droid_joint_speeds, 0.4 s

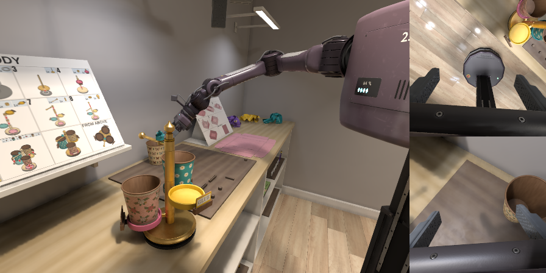R joints 90 78 -112 88 -26 -4 -85, 607 -474 174, 66 4 -75, 7 -100 0, 110. L joints 153 8 -137 79 -79 66 140, 499 116 520, 0 0 -100, 0 -100 0, 110. Torso joints 842. Base. Camera 557 398 443, -12 -95 -29, -99 12 4

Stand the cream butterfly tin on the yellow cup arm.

[-0.25, -0.35, 0.03, -0.86, 0.17, 0.32, 0.11, 0.00, 0.00, 0.01, 0.00, 0.01, 0.00, 0.00, 0.00, 0.00, 0.000, 0.000, 0.000, 0.000]
